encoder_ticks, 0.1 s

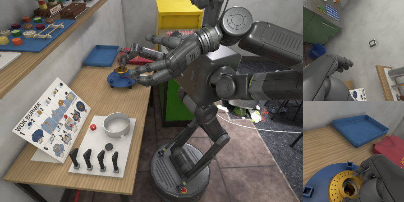R joints -31 31 49 119 18 -79 76, 235 -618 141, 39 1 -92, -1 -100 -1, 29, tips 14 16 124, 14 77 125, 6 45 62, -11 43 56, -22 41 51. L joints 17 124 31 125 -80 50 -28, 378 215 684, 68 -72 -16, -63 -68 36, 96, tips 15 12 123, 21 -106 124, 4 -106 125, -13 -107 122, -28 -104 102. Torso joints 382. Base. Camera 527 593 901, -30 -67 -68, -91 42 -1
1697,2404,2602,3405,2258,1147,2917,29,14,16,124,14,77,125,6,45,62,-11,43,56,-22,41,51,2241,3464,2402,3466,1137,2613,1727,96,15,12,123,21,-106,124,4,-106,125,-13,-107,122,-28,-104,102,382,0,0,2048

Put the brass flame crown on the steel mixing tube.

1696,2404,2604,3406,2259,1146,2917,15,17,53,112,20,40,113,6,44,63,-11,43,56,-21,41,51,2241,3463,2402,3466,1137,2613,1727,96,15,12,123,21,-106,124,4,-106,125,-13,-107,122,-28,-104,102,382,0,0,2048
